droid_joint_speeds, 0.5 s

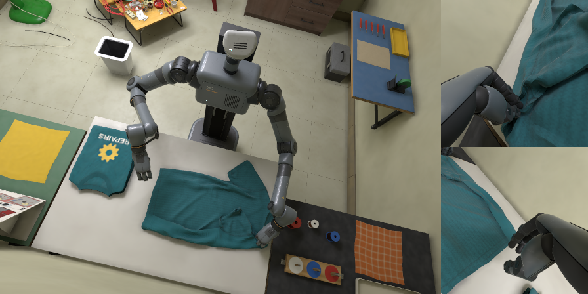R joints 6 54 -6 129 51 -65 12, 545 -248 146, 17 8 -98, 88 43 18, 23, tips 16 27 124, 25 67 125, 6 67 125, -14 67 121. L joints 26 41 -9 77 59 -54 -38, 693 377 25, 25 8 -96, -78 60 -16, 0, tips 13 -40 123, 24 -49 125, 6 -51 126, -13 -47 121. Torso joints 620. Base. Camera 820 27 1324, -40 2 -92, -24 96 13

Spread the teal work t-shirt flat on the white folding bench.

[0.00, 0.00, 0.00, 0.00, 0.00, 0.00, 0.00, 0.76, 0.000, 0.000, 0.000, 0.000, 0.000, 0.000, 0.000, 0.000, 0.000, 0.000, 0.000, 0.000, 0.06, 0.03, 0.02, -0.05, 0.04, -0.03, -0.02, 1.00, 0.000, 0.000, 0.000, 0.000, 0.000, 0.000, 0.000, 0.002, -0.001, 0.000, 0.000, 0.000, 0.000, 0.000, 0.000, 0.000]
